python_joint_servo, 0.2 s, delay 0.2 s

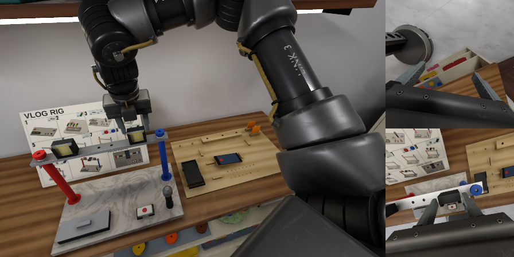R joints 130 18 -119 103 -70 21 13, 551 -175 295, 21 -8 -97, -37 -93 0, 57. L joints 144 64 -130 136 -82 22 92, 355 411 235, 0 0 -100, 89 46 0, 110. Torso joints 671. Base. Head -38 38. Camera 118 -53 619, 61 -49 -62, -62 -78 0
right.servo_j([2.274, 0.308, -2.080, 1.799, -1.215, 0.368, 0.221])
right.gripper.move(0.057)
left.servo_j([2.511, 1.121, -2.273, 2.372, -1.431, 0.380, 1.612])
left.gripper.move(0.110)
torso.move(0.671)
base.move(0.000, 0.000, 0.000)
head.move(-0.670, 0.669)

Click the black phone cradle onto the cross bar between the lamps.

right.servo_j([2.392, 0.484, -2.087, 1.976, -1.240, 0.450, 0.205])
right.gripper.move(0.080)
left.servo_j([2.510, 1.120, -2.273, 2.372, -1.430, 0.380, 1.612])
